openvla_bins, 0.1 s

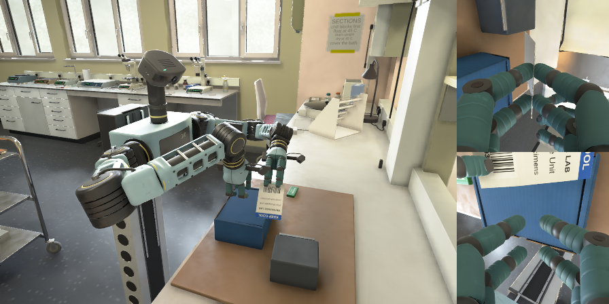R 39 114 860, 17 66 73, -28 74 -61, 13, tips 19 -15 131, 19 14 131, -19 14 131, -19 -14 131. L 137 102 880, -24 76 -60, -16 -64 -75, 0, tips 18 7 130, 19 -5 130, -19 -7 130, -19 5 131. Base. Camera 608, -1 -93 -36

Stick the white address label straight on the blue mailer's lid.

129 129 130 129 128 128 30 128 128 128 128 128 128 128 128 128 128 128 128 119 125 139 131 130 128 0 128 128 128 128 128 128 128 128 128 128 128 128 128 128 128
